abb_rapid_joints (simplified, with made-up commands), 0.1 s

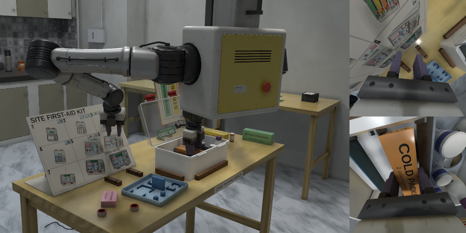R joints 76 28 -120 121 58 -72 85, 330 -108 73, 2 -8 -100, 32 -94 8, 45. L joints 95 58 -124 128 57 -51 47, 423 232 179, 28 -19 -94, -57 -82 0, 30. Torso joints 407. Base. Camera -896 827 588, 81 -54 -23, -55 -83 3
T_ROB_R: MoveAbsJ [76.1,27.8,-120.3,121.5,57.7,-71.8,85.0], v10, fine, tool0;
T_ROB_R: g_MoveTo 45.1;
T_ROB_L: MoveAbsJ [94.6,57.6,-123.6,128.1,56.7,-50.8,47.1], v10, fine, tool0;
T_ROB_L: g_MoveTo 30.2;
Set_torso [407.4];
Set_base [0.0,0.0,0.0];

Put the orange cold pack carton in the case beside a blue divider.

T_ROB_R: MoveAbsJ [75.5,27.8,-120.5,120.9,57.2,-71.5,84.9], v40, fine, tool0;
T_ROB_R: g_MoveTo 35.1;
Set_base [0.1,0.0,0.0];
